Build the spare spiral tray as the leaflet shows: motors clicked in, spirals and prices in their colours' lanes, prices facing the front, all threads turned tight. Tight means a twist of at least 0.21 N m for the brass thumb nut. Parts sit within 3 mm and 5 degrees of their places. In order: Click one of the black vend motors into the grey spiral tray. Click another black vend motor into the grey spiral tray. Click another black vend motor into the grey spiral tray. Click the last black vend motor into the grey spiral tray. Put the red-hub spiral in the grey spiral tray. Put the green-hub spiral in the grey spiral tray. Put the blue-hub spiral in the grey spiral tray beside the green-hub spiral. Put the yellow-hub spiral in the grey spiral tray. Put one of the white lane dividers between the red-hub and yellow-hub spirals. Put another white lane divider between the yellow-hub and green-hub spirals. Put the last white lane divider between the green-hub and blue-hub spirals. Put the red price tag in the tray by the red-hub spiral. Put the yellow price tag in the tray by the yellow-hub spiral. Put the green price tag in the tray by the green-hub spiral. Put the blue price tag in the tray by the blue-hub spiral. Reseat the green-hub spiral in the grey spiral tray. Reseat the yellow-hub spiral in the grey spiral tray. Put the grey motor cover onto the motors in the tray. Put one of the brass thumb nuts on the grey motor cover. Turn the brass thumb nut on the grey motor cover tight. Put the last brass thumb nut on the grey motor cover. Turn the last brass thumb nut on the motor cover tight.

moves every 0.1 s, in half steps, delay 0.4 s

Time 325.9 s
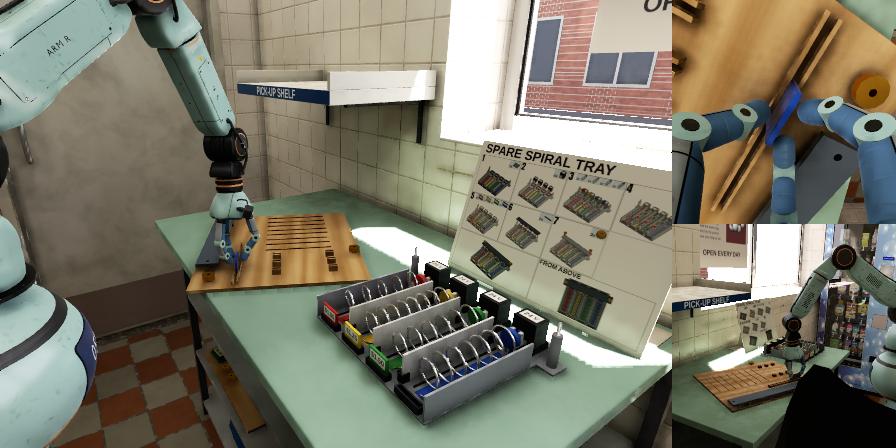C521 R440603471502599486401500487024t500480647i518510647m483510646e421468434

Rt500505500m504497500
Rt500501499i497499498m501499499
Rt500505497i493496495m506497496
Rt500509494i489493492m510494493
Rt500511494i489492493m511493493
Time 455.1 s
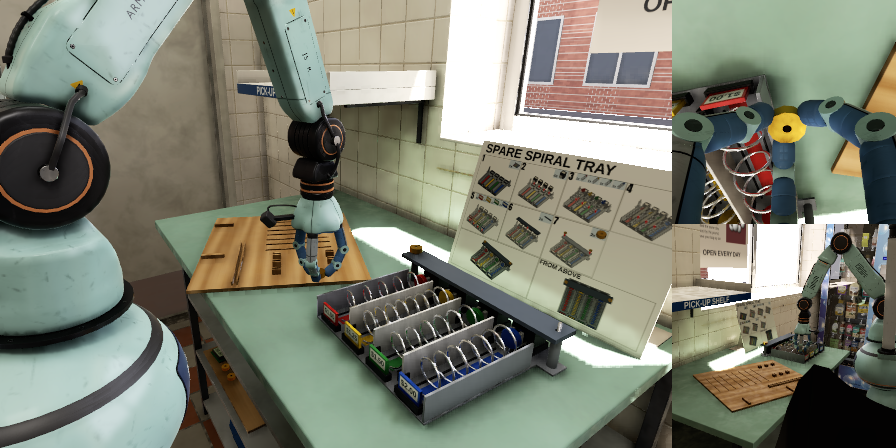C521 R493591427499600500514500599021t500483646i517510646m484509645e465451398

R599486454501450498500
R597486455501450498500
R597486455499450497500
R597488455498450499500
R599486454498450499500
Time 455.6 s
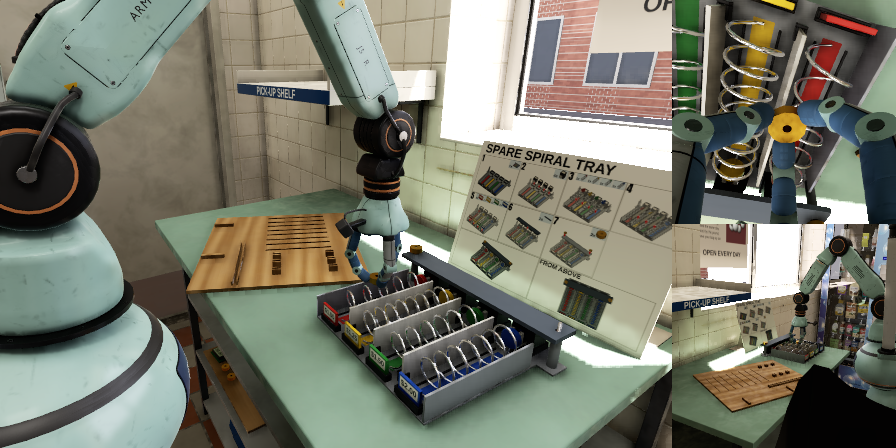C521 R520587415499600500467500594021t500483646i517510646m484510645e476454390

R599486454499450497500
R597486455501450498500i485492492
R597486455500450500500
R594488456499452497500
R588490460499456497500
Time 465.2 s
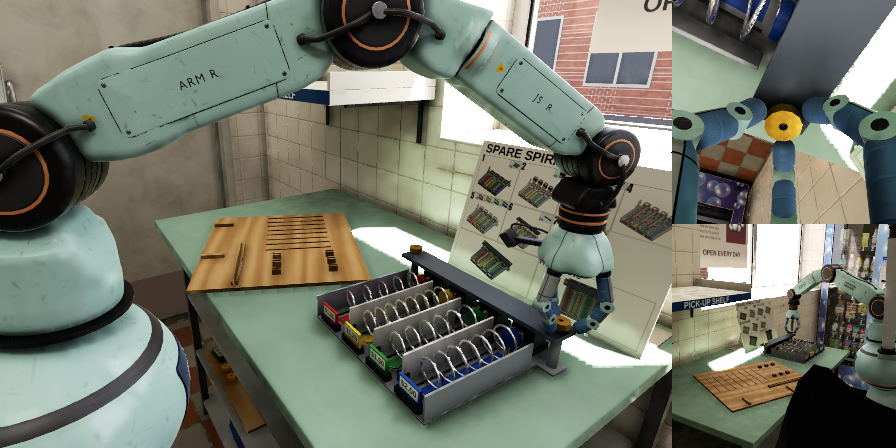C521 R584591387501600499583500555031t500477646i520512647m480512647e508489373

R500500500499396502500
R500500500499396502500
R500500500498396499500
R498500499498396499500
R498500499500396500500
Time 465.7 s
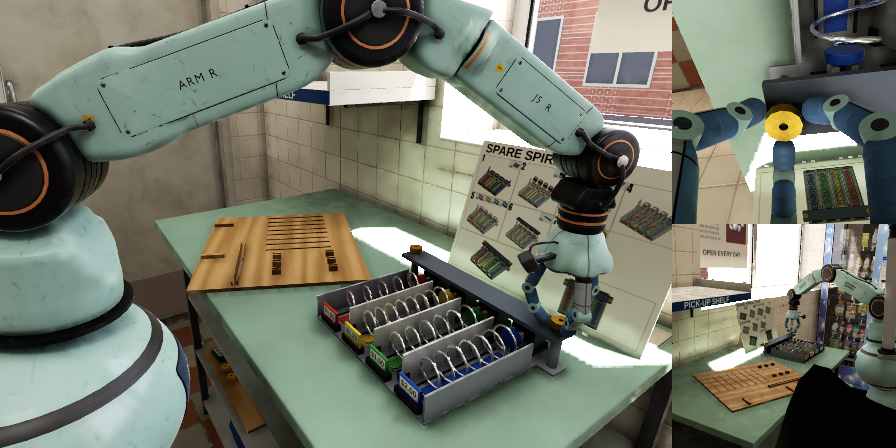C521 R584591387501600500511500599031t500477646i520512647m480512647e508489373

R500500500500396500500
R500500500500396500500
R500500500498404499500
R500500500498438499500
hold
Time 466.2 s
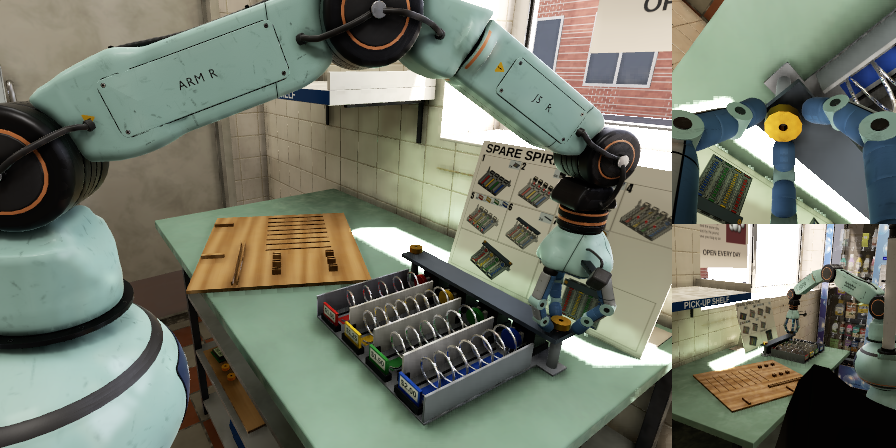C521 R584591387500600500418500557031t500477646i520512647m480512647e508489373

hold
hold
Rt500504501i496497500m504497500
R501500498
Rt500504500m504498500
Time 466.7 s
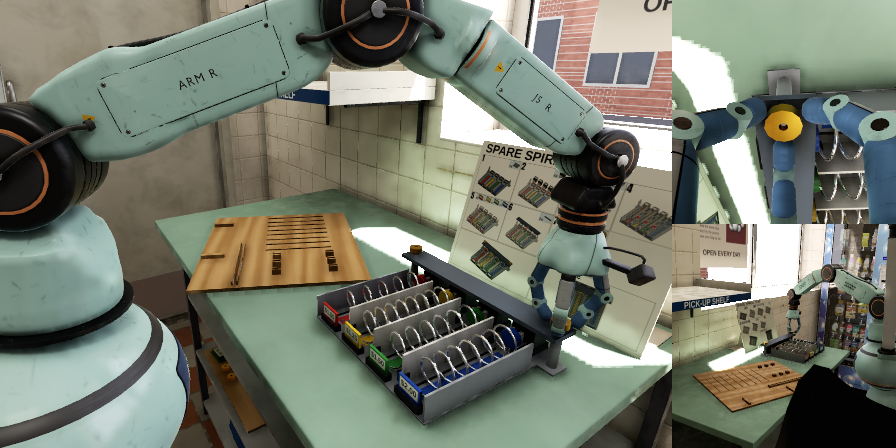C521 R584591387501600500400501505031t500477646i520512647m480512647e508489373

Rt500503499i495497498m505497498
Rt500508496i489494494m511494494
Rt500510495i486492492m515492492
R500500500502524501500m514492493
R500500500502568501500t500511495i486491492m515491492
R500500500500600500500i485491492
R500498500500610500500m515490492
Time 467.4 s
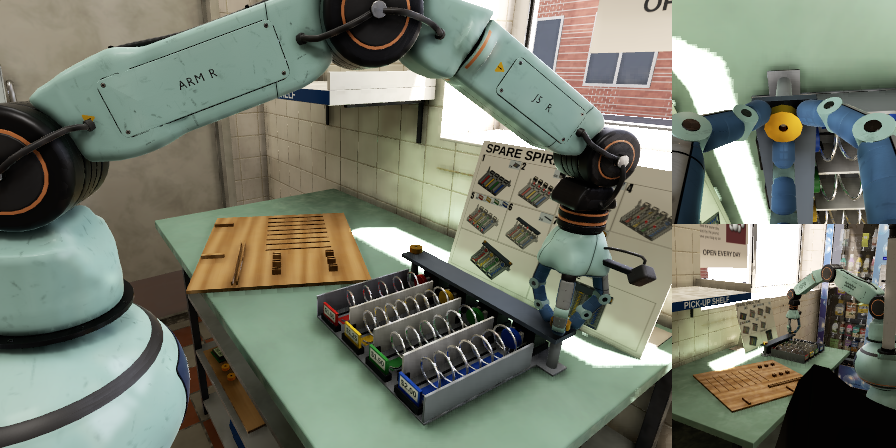C521 R584591387501600500400501505022t500481646i516510646m483510646e508489373

R500498500501610498500
R501500498501612498500
R501500498502614501500
R501500498502612501500m514489492
R501500498502612501500
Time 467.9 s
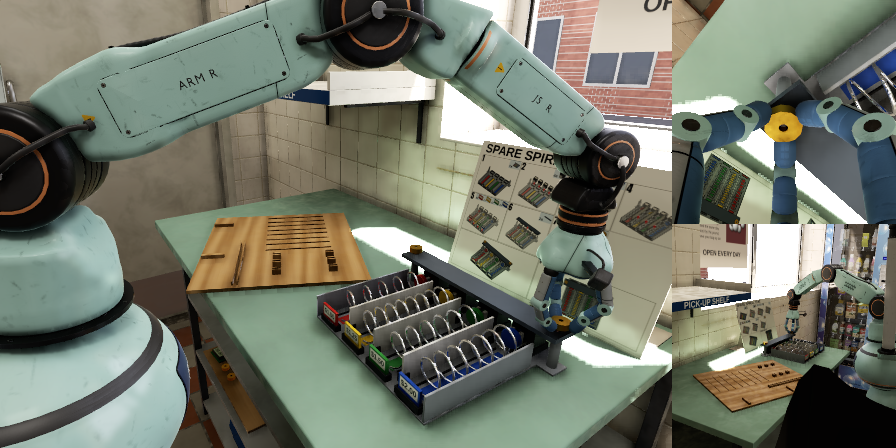C521 R584591387501600500430500571021t500481646i516509646m484510646e508489373

R500498500502612501500
R501500498500612500500
R501500498500612500500
R498500499501612498500
R498500499503612499500
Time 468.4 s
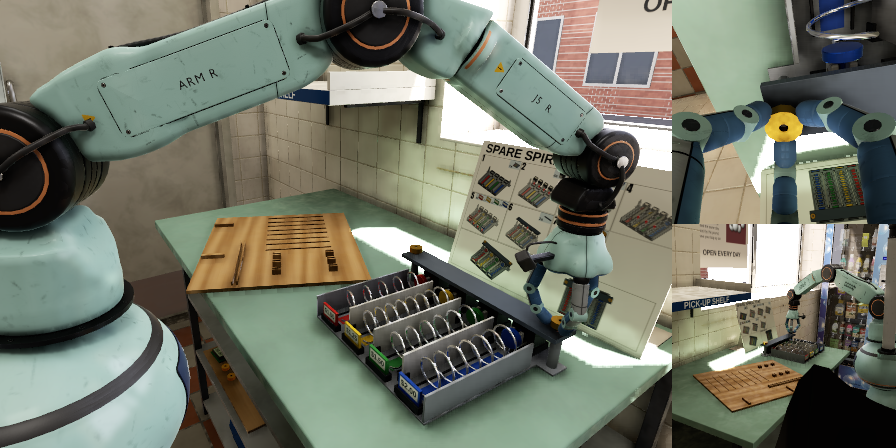C521 R584591387501600500526500596021t500481646i516509646m484510646e508489373

R500500500502612501500i484493492m513488492
R501500498502612501500
R498500499501612498500
R498500499501610498500
R500500500502610501500
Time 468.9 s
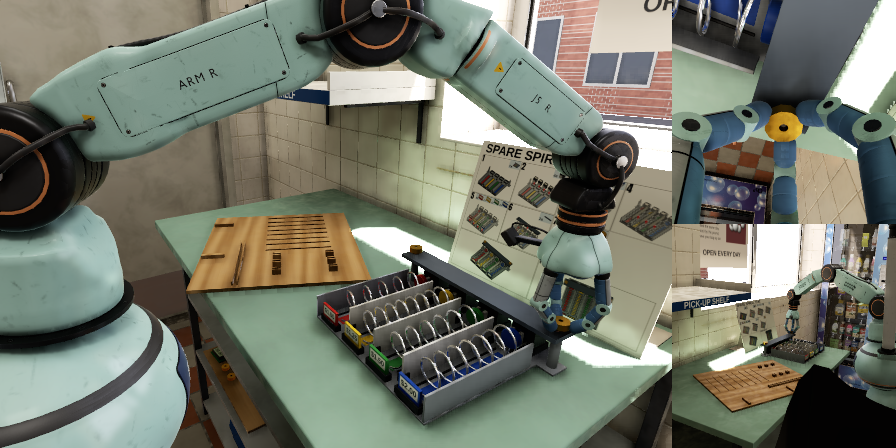C521 R584591387501600500597499525021t500481646i516509646m484510646e508488373

R500500500502612501500
R498500499500612500500
R498500499500612500500
R500500500503612499500
R500500500503612499500
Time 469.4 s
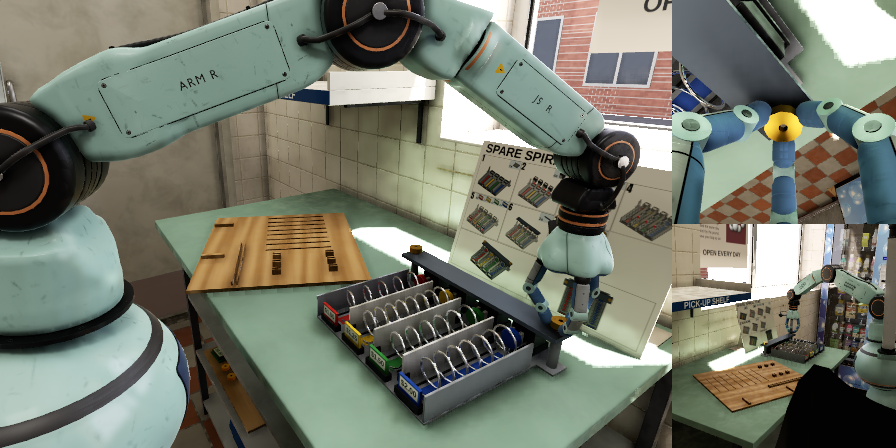C521 R584591387500600499571499430021t500481646i516509646m484509646e508489373

R500500500500612500500i486491492
R500500500500612500500
R500500500500612500500
R500498500500612500500
R500498500501588498500
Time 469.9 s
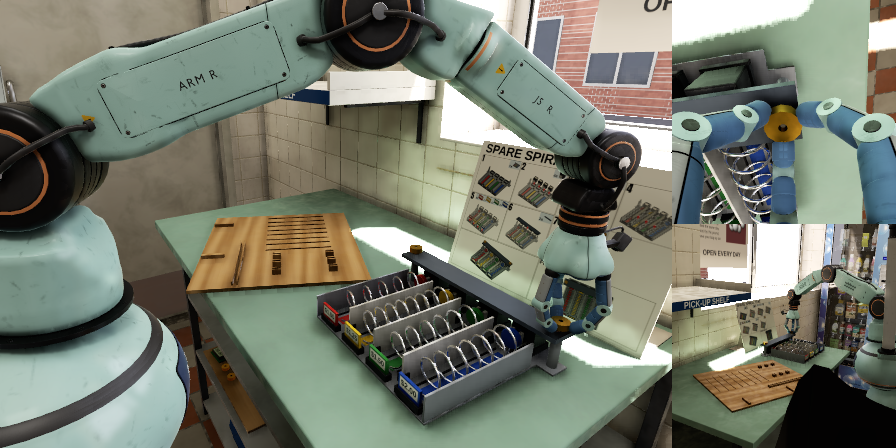C521 R584591387500600500475500403021t500481646i516509646m484509646e508489373

R500500500501544498500
hold
hold
Rt500509496i489494495m511492494
Rt500503498i496498498m504497498
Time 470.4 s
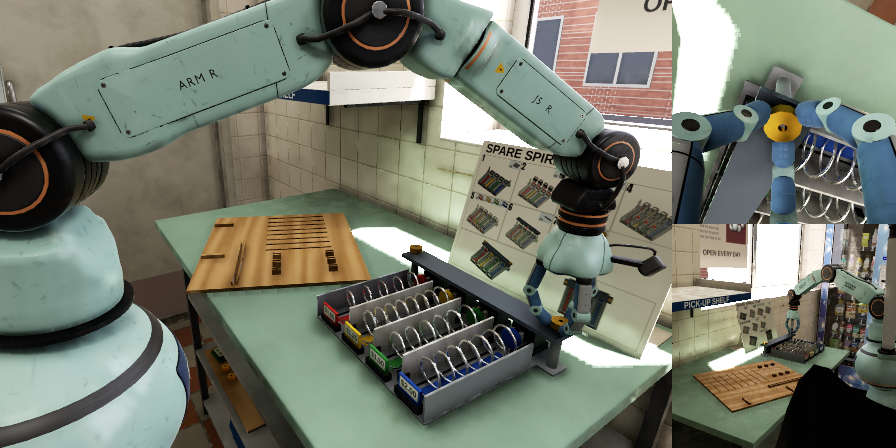C521 R584591387501600500408501460021t500481646i516509646m484509646e508489373

Rt500499500i501500500m499500500
Rt500497500i503501500m497501500
R502500501t500497500i502501500m498501500
hold
R500500500500492500500t500499500
R500500500500454500500
R500500500500412500500
R500500500497394501500i501501500m499501500
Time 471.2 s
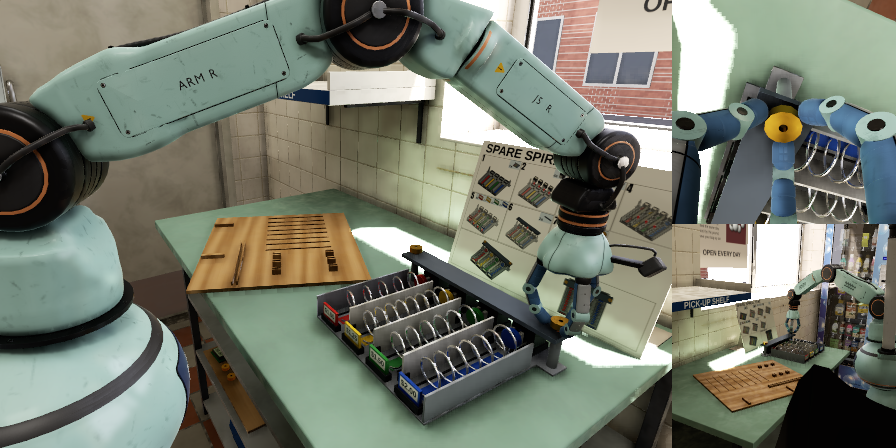C521 R584591387501600500408501461027t500478646i518510646m481510646e508489373

R500500500498388499500
R499500502498388499500t500499500i502501500
R498500499498390499500
R500500500498388499500
R500500500500388500500
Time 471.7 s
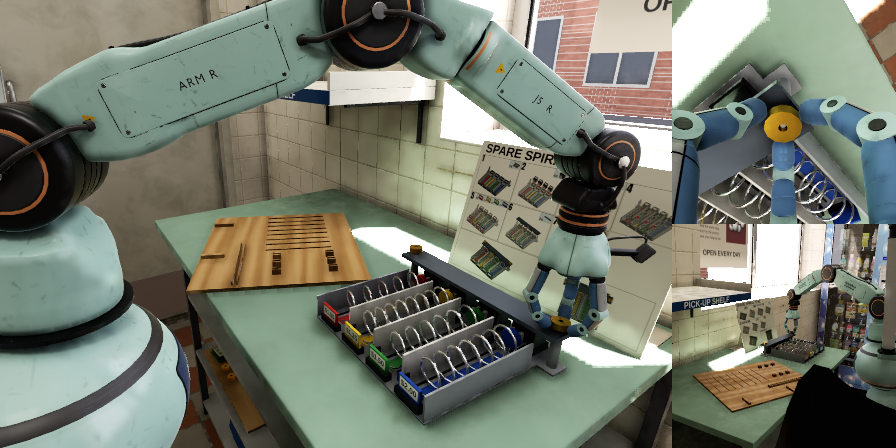C521 R584591387501600499450500414029t500477646i519511646m480511646e508489373

R500500500499390502500
R500500500497390501500
R500500500498388499500
R500500500498388499500
R500500500498388499500
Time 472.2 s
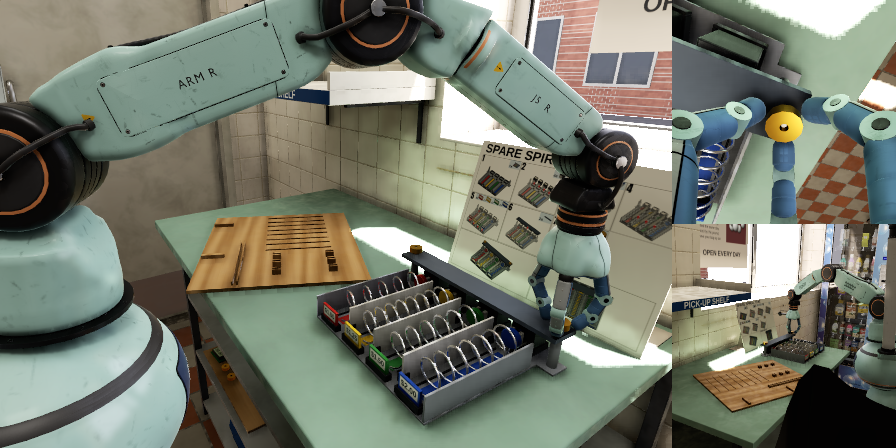C521 R584591387501600500540499408031t500476646i520512646m480511647e508488373

R499500502500388500500
R500500500500390500500
R500500500498390499500
R500500500498388499500
R500500500497388501500
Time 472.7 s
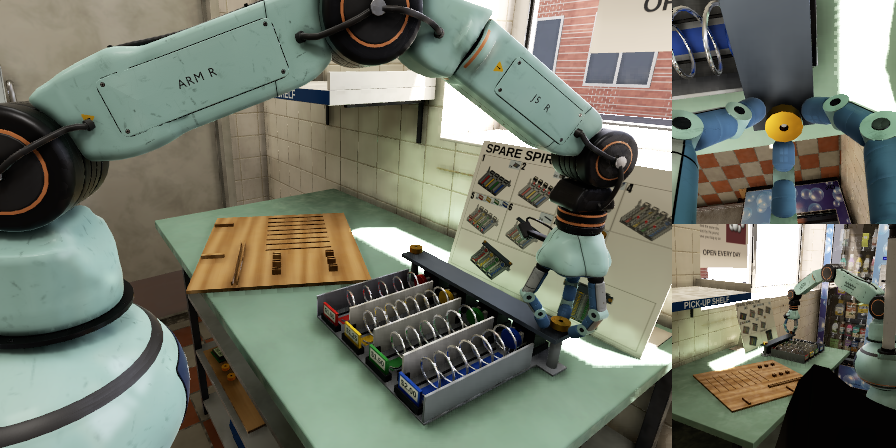C521 R584591387502600500600498499031t500476646i520512646m480511647e508488373

R500500500497390501500
R500500500498388499500
R500500500498388499500
R500500500498388499500
R500500500498390499500
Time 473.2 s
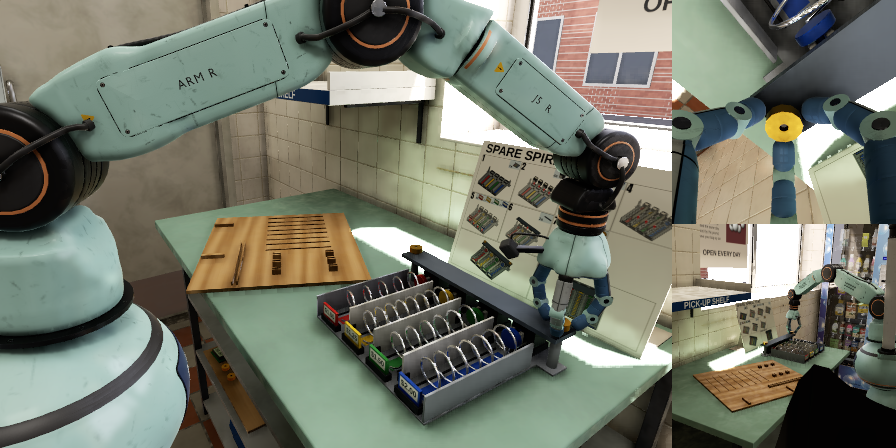C521 R584591387501600500552499585031t500476646i520512646m480511647e508488373

R500500500498388499500
R500500500498390499500
R500500500500388500500
R500500500500388500500
R500500500498396499500
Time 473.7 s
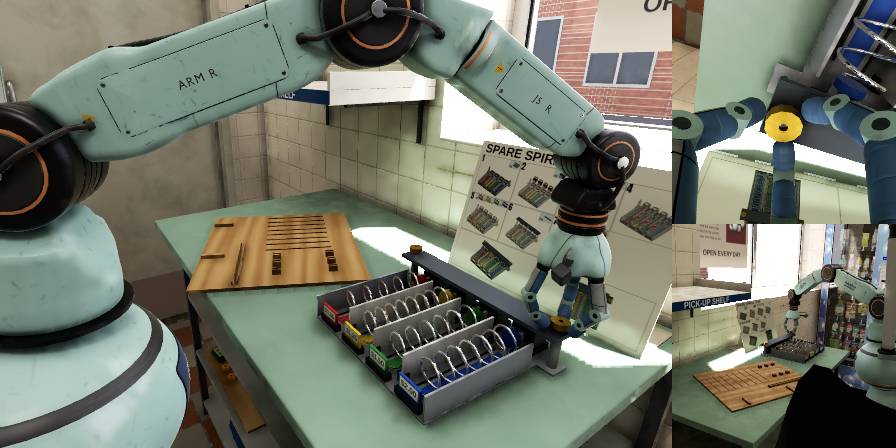C521 R584591387501600500453500588031t500476646i520512646m480511647e508489373

R500500500498436499500
R500500500500476500500
R500500500500496500500
hold
Rt500504500i496498500m504498500
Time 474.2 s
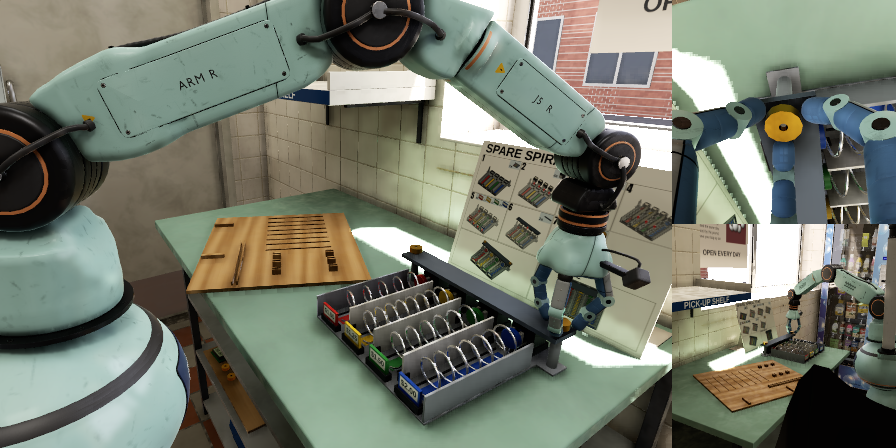C521 R584591387500600500401500516031t500476646i520512646m480511647e508489373

hold
Rt500504500
Rt500500499i499499499m502499499
Rt500504498i494497497m506497497
Rt500508497i490494495m510494495
R500500500500506500500t500508497i490494495m510494495
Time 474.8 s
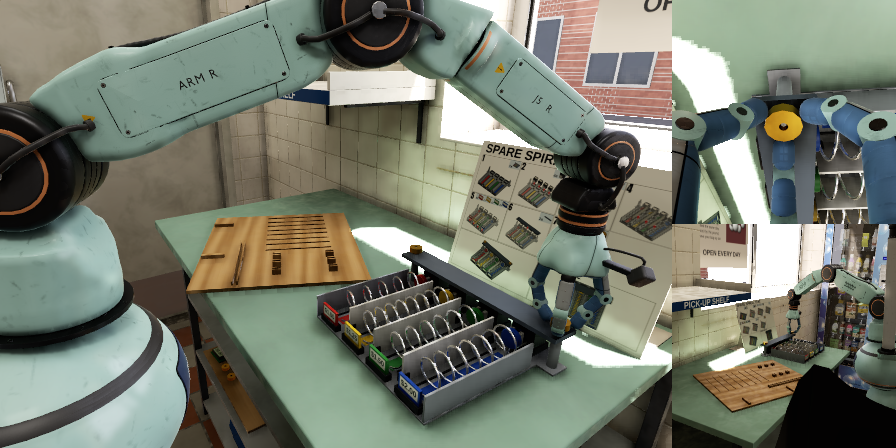C521 R584591387500600500400500505026t500478646i518510646m482510647e508489373

R500500500500542500500t500509497i489494495m511494495
R500500500500582500500
R500498500502602501500t500509496m511493494
R500498500502606501500t500510496i487494494m512492494
R500500500501604503500t500511495i485493492m513491492
R500500500501602503500
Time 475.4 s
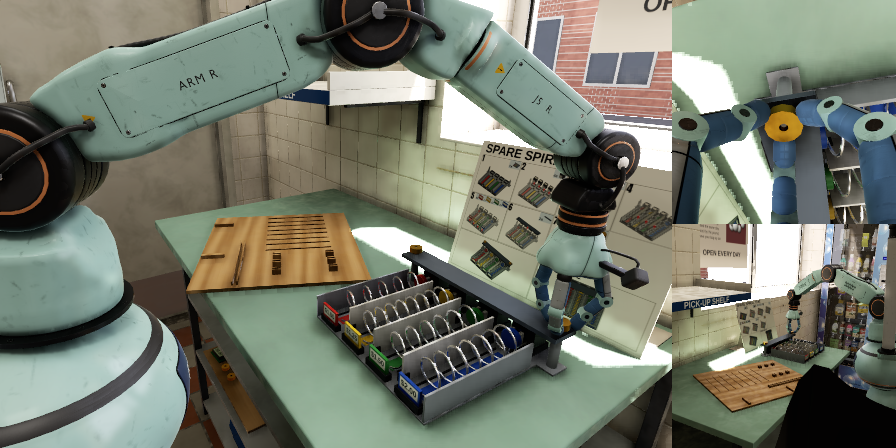C521 R584591387501600500404500526022t500480646i517509646m484510646e508489373

R498498499500604500500m513490492
R498498499500604500500
R500498500502604501500
R500498500502606501500
R500498500502604501500
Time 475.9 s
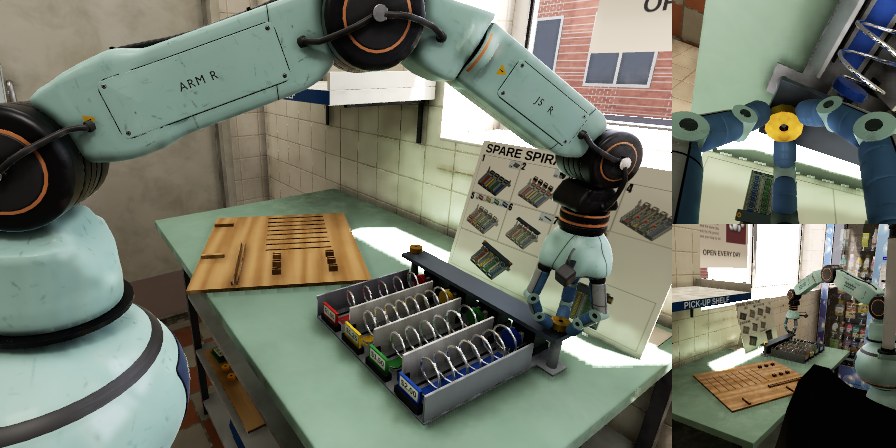C521 R584591387500600500467499595021t500481646i517509645m485510646e508489373

R500498500502604501500
R498498499502604501500i485494493
R498498499502604501500
R500498500502604501500
R500498500501604503500
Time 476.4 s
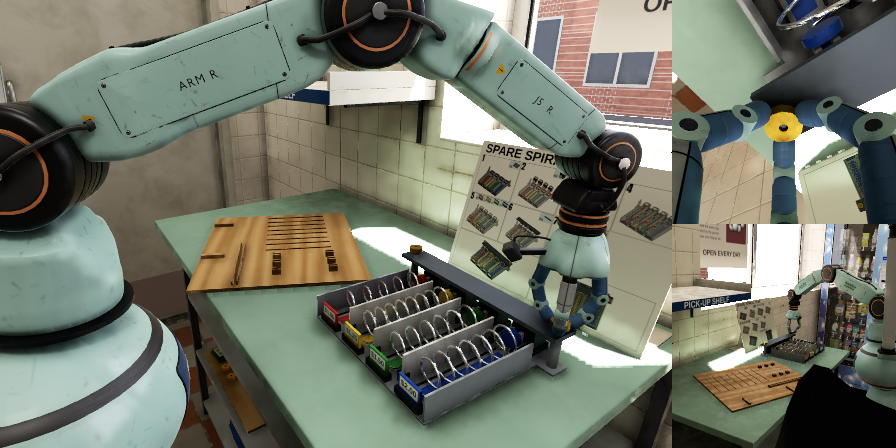C521 R584591387500600501560499580021t500481646i516508645m484509646e508489373

R500498500502604501500
R500498500500604500500
R498498499500604500500
R500498500502604501500
R500498500502604501500
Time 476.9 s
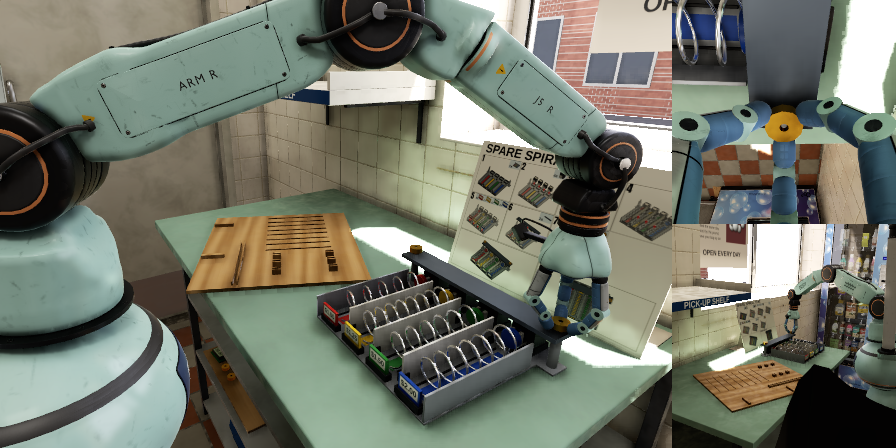C521 R584591387500600501600500495021t500481646i516509646m484509646e508489373

R500498500502604501500
R499498502500604500500
R497498501500604500500
R500498500502604501500
R500498500502604501500
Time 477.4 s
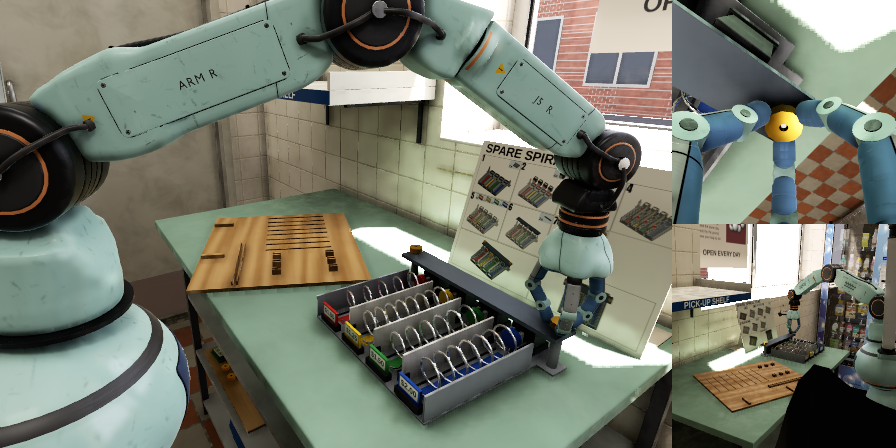C521 R584591387501600501552500415021t500481646i516509646m484509646e508489373

R500498500500602500500
R499498502500604500500
R499498502502604501500
R500498500502596501500
R500498500500562500500
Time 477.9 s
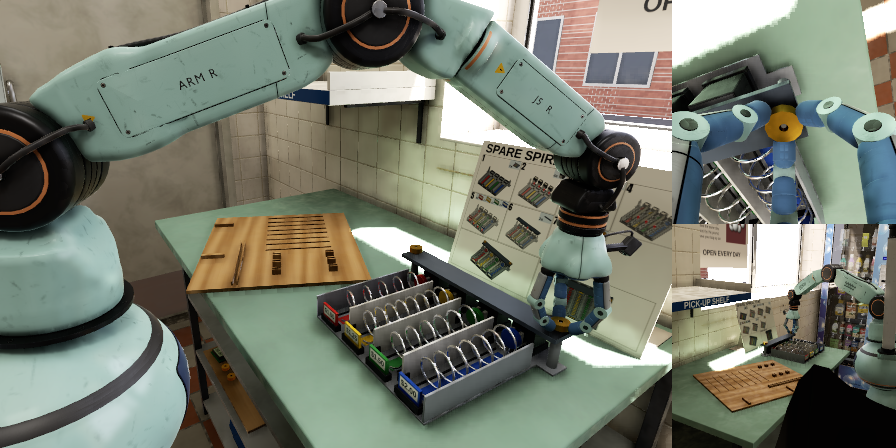C521 R584591387501600500459501409021t500481646i516509646m484509646e508489373

R500498500500522500500
hold
hold
R499498502500500500500t500505498i492497497m507494497
Rt500499500i500500501m501500500
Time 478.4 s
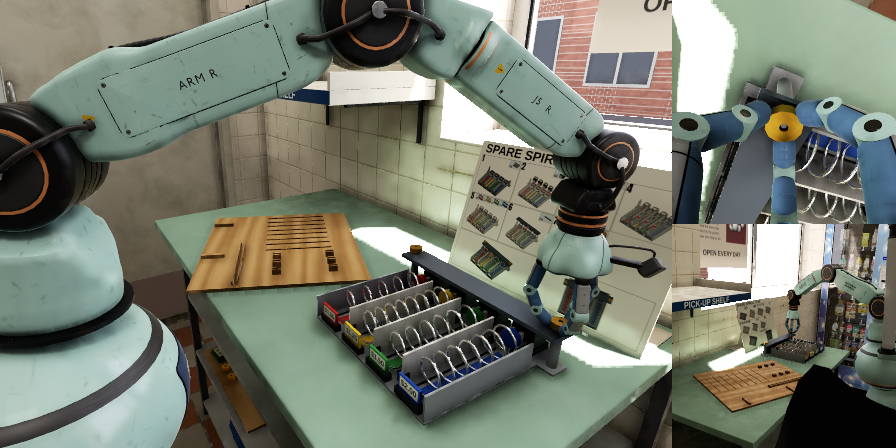C521 R584591387501600500408501462021t500481646i516509646m484509646e508489373

Rt500498500i502501500m498501500
Rt500498500
R500500500
hold
R500500500500476500500
R500500500498430499500t500501500
R500500500498400499500
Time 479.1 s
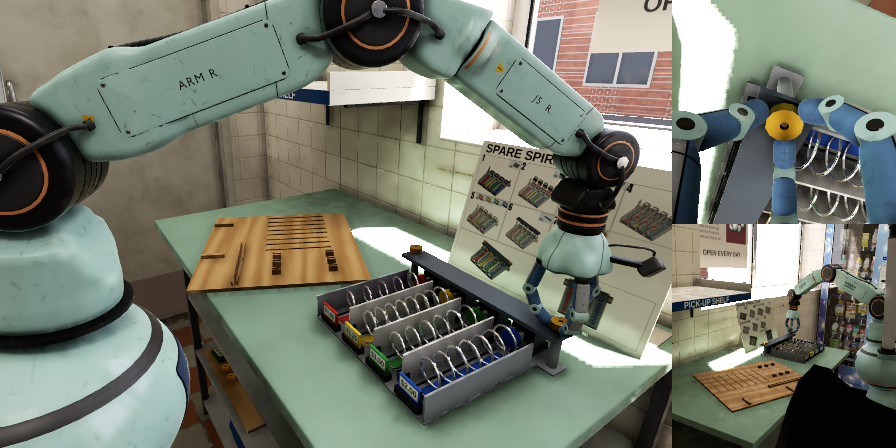C521 R584591387501600500407501462026t500478646i519510646m483510646e508489373

R500500500498390499500
R500500500498390499500
R500500500497390501500
R498500499497388501500
R500500500500386500500
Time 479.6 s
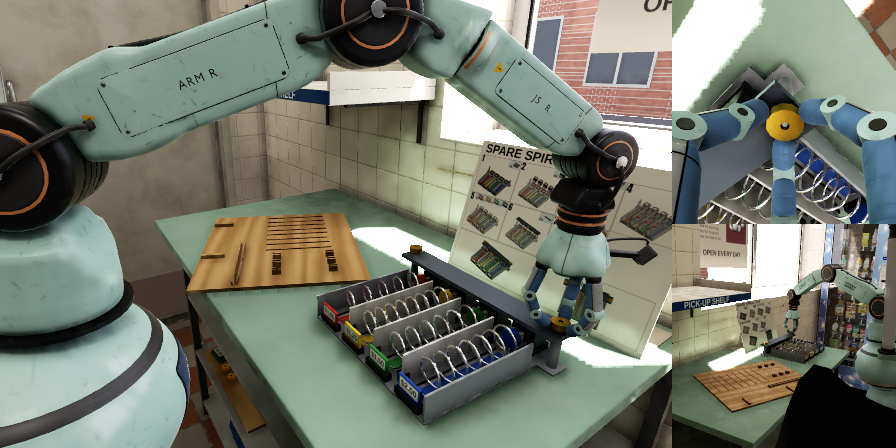C521 R584591387501600500440500420026t500479646i519511646m482510646e508488373

R500500500500388500500
R500500500498390499500
R500500500498390499500
R500500500498388499500
R500500500498386499500
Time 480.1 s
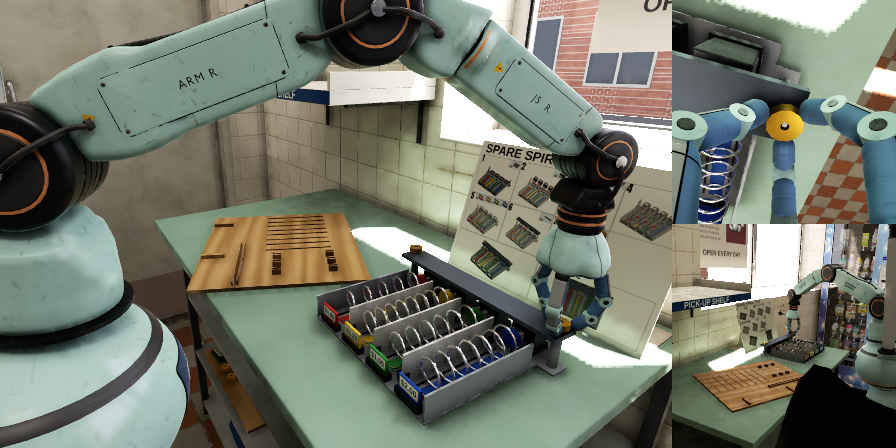C521 R584591387501600500530499405026t500479646i519511646m482510646e508488373

R500500500497388501500
R500500500497390501500
R500500500500388500500
R500500500500388500500
R500500500498386499500
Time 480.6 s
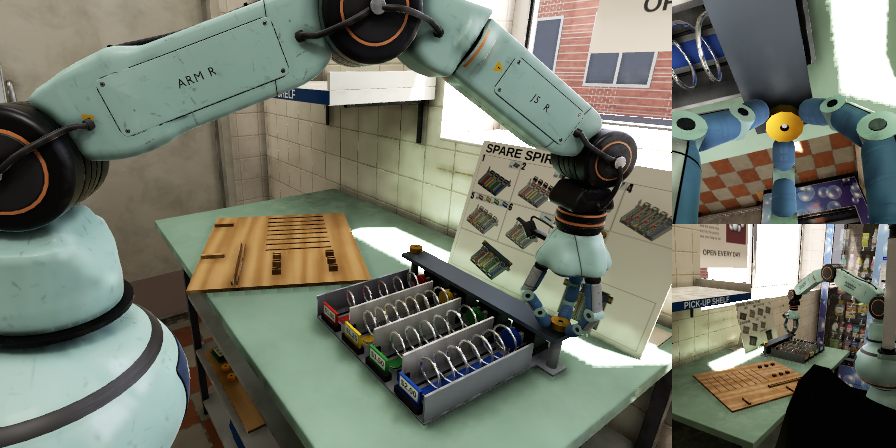C521 R584591387502600500599498487026t500479646i519510646m481510646e507488373

R500500500498386499500
R500500500498388499500
R500500500498388499500
R500500500498390499500
R500500500498388499500
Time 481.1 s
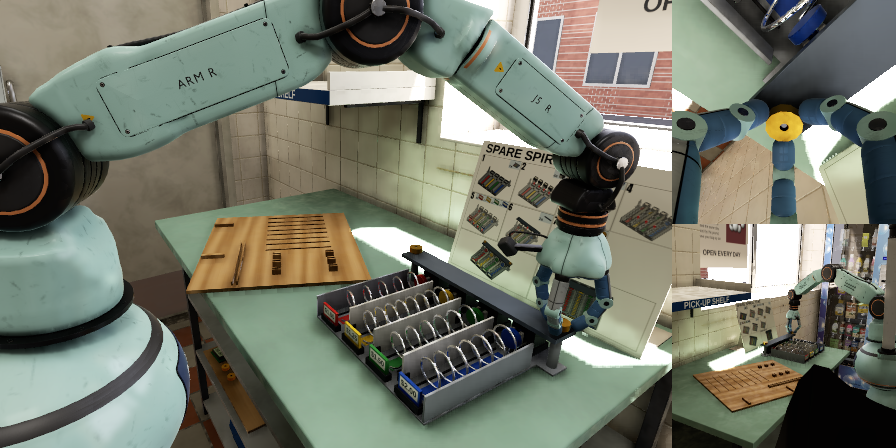C521 R584591387501600501561499579026t500479646i519510646m481510646e508488373

R500500500498388499500
R500500500498388499500
R500500500498388499500
R500500500498390499500
R500500500498388499500
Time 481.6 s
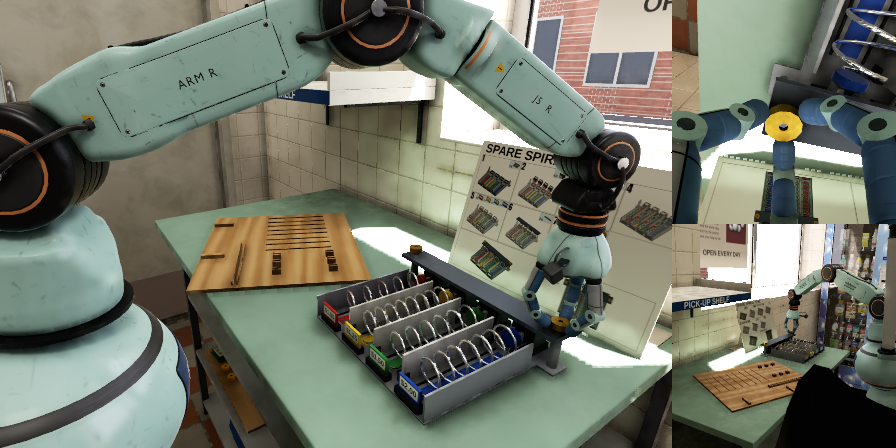C521 R584591387501600501462500593026t500479646i519510646m482510646e508488373

R500500500498412499500
R499500502500458500500
R500500500500488500500
hold
hold
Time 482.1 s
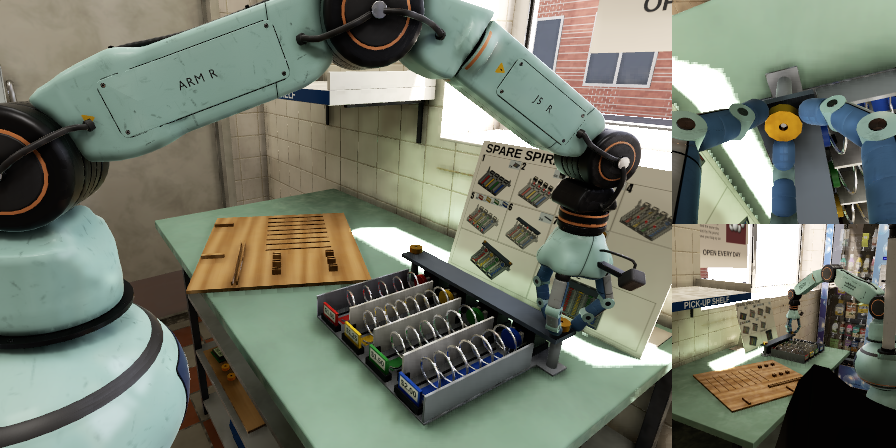C521 R584591387500600500403500524026t500479646i519510646m482510646e508489373

Rt500501500i498500500m501499500
Rt500504499i494497498m506497498
Rt500505498i493497497m507496497
Rt500505498i494496497m507496497
R500500500500526500500t500506497i493496496m508495496
R500500500500570500500t500507497i491495496m510494495
R500500500502600501500
R501500498502610501500t500507497
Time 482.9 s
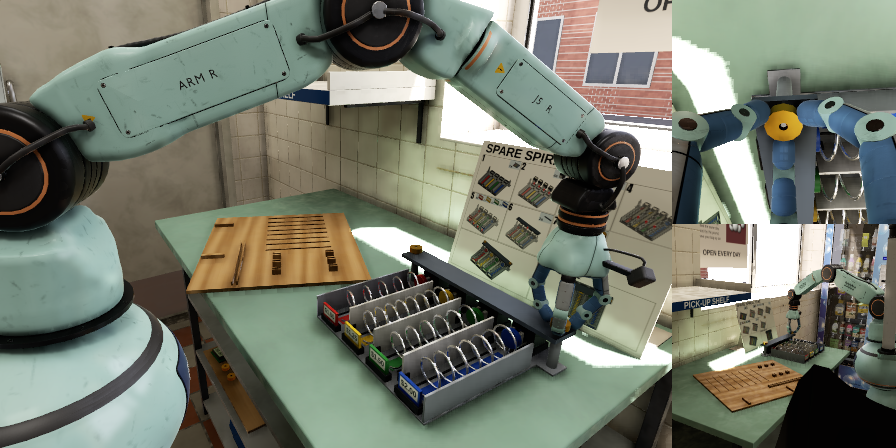C521 R584591387500600500400500505024t500480646i517510646m483510646e508489373

R499500497502612501500t500508496i489494494m511493494
R498500499499612502500t500510496i487493493m513492493
R498500499501610503500m514491493
R500500500502610501500
R498500499502610501500
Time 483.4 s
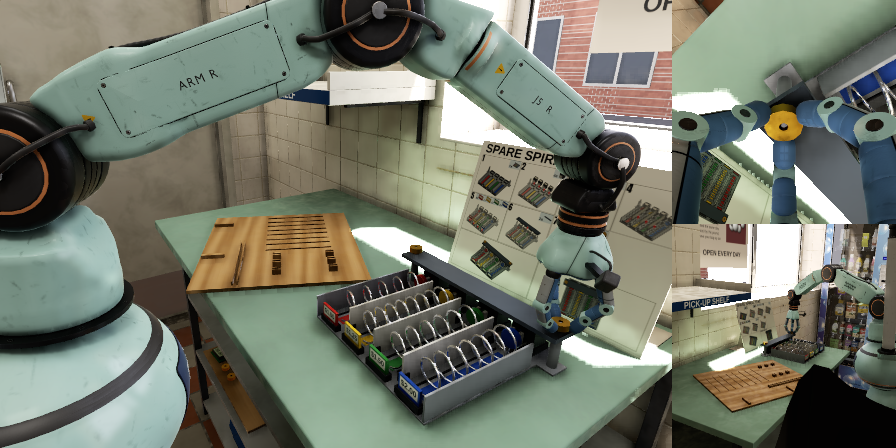C521 R584591387501600501417500556022t500481645i516509645m483510645e508489373

R498500499502612501500
R498500499501612503500
R498500499501612503500
R500500500502612501500
R498500499502610501500
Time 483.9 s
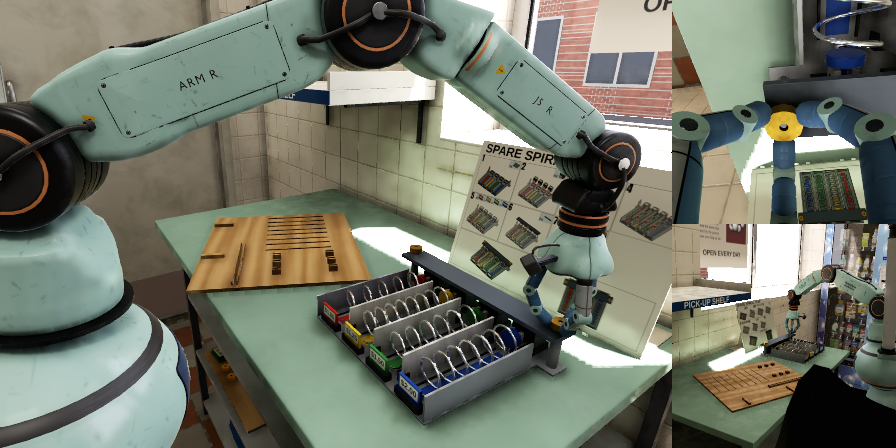C521 R584592387501600501517499598021t500481645i516509645m483510646e508489373

R498500499502612501500
R499500502501612503500
R499500502501612503500
R500500500500612500500
R500500500500612500500
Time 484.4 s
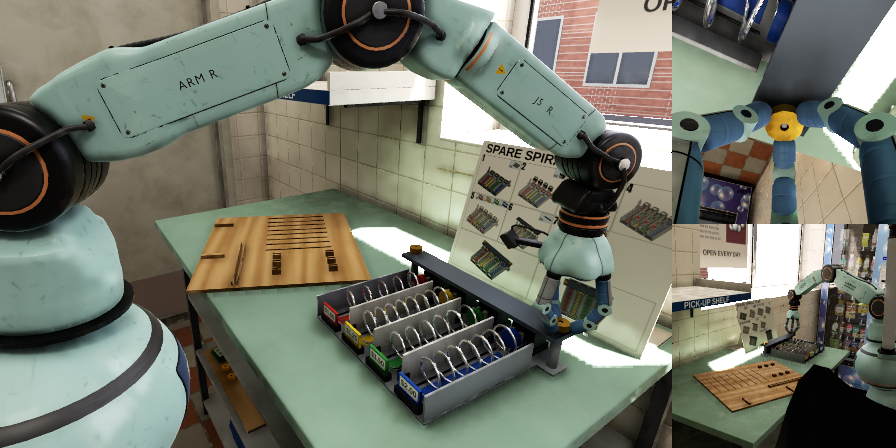C521 R584592387501600501594499535021t500482645i516509645m484510646e508489373

R499500502502610501500
R500500500502612501500
R500500500500614500500
R500500500500612500500i486494493m512491492
R500500500502612501500
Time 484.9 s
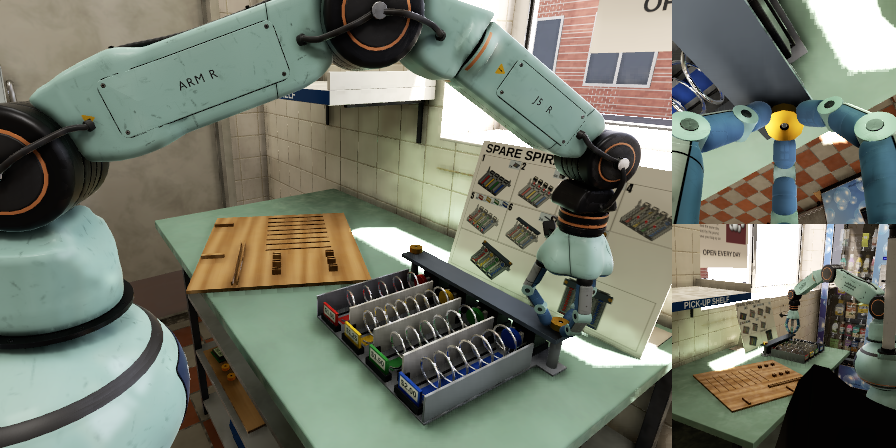C521 R584592387500600500577500437021t500481645i517509645m484510645e508489373

R500500500502612501500
R500500500500612500500
R500500500500612500500
R500500500502610501500
R500500500502588501500
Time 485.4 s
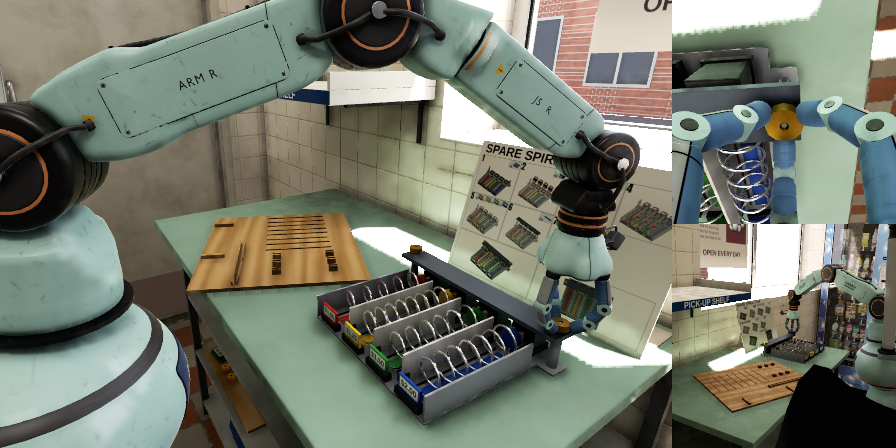C521 R584592387500600501484501401021t500481646i517509645m484509645e508489373

R500500500500544500500
hold
hold
Rt500508496i490495495m510494495
Rt500503499i496498499m503498499
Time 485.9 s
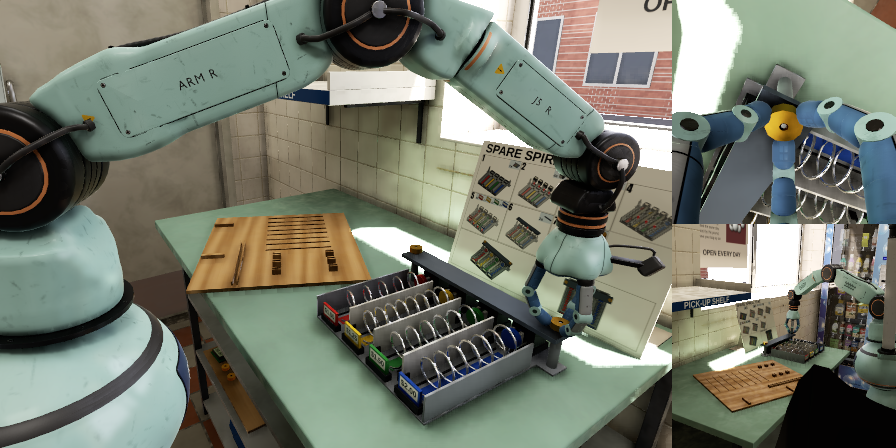C521 R584592387501600501409501458021t500481646i516509645m484509645e508489373

Rt500499500i501501500m499500500
Rt500498500i502501500m499501500
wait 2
R501500498500494500500
R501500498500458500500
R500500500498418499500i499500500
R500500500498398499500m500499499
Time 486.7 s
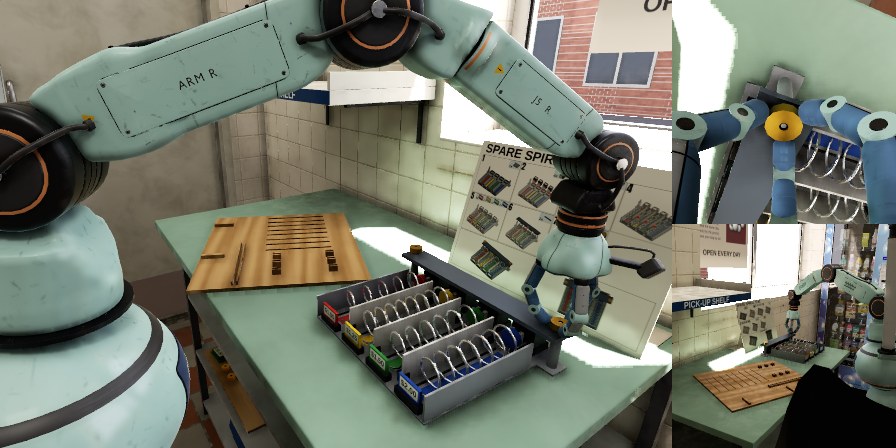C521 R584592387501600500408501462026t500479646i518510645m482510645e508489373

R500500500498394499500m500499500
R500500500498396499500
R500500500498396499500
R500500500498394499500m501500500
R500500500498396499500
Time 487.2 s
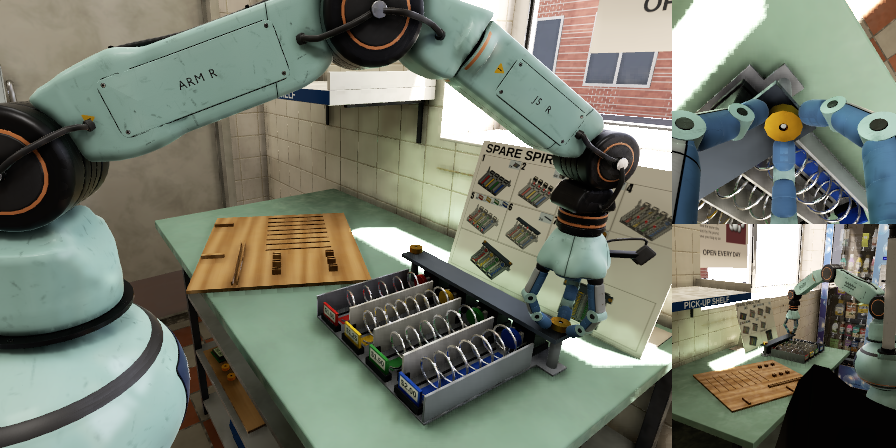C521 R584592387501600500446501416026t500478646i518511645m482510645e508489373

R500500500498396499500
R500500500498394499500
R500500500500396500500
R500500500500396500500
R500500500498396499500i500499500
